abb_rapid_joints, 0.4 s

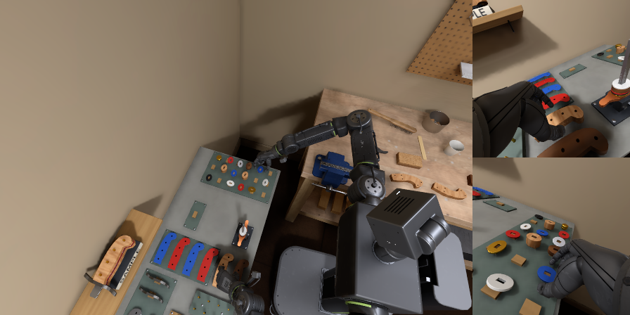R joints 94 91 -122 111 83 -19 32, 452 -374 9, 7 42 -90, 99 -9 3, 24, tips 13 14 104, 13 65 105, 5 37 62, -8 34 55, -18 32 50. L joints 107 58 -124 128 42 -37 97, 474 122 83, 0 -40 -92, -99 12 -5, 24, tips 13 -14 104, 13 -64 106, 6 -36 62, -8 -34 55, -18 -33 50. Torso joints 741. Base. Camera 409 237 1122, 14 -50 -86, -97 -25 -1
T_ROB_R: MoveAbsJ [93.7,91.5,-121.5,110.5,82.8,-18.7,32.4], vmax, fine, tool0;
T_ROB_R: g_MoveTo 24.2;
T_ROB_R: Set_thumb [12.7,13.8,104.3];
T_ROB_R: Set_index [12.6,64.6,105.2];
T_ROB_R: Set_middle [5.2,36.7,62.0];
T_ROB_R: Set_ring [-8.4,33.9,55.4];
T_ROB_R: Set_little [-17.6,32.5,49.8];
T_ROB_L: MoveAbsJ [106.8,57.6,-124.5,127.7,41.6,-36.8,96.6], vmax, fine, tool0;
T_ROB_L: g_MoveTo 23.7;
T_ROB_L: Set_thumb [12.7,-14.1,104.1];
T_ROB_L: Set_index [12.9,-64.5,105.7];
T_ROB_L: Set_middle [5.6,-36.3,62.0];
T_ROB_L: Set_ring [-8.1,-33.8,55.4];
T_ROB_L: Set_little [-18.3,-33.1,49.8];
Set_torso [741.4];
Set_base [0.0,0.0,0.0];

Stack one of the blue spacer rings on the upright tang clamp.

T_ROB_R: MoveAbsJ [93.4,91.2,-121.8,110.4,82.1,-18.0,33.0], vmax, fine, tool0;
T_ROB_R: g_MoveTo 13.0;
T_ROB_R: Set_thumb [12.7,21.6,104.4];
T_ROB_R: Set_index [12.7,56.1,105.3];
T_ROB_R: Set_middle [5.2,36.1,61.8];
T_ROB_R: Set_ring [-8.5,34.2,54.5];
T_ROB_R: Set_little [-18.1,32.5,49.2];
T_ROB_L: Set_thumb [12.6,-14.1,104.1];
T_ROB_L: Set_index [12.8,-64.6,105.7];
T_ROB_L: Set_middle [5.6,-36.5,61.7];
T_ROB_L: Set_ring [-8.1,-33.8,54.7];
T_ROB_L: Set_little [-18.2,-33.1,49.9];
Set_base [-0.1,-0.1,0.0];
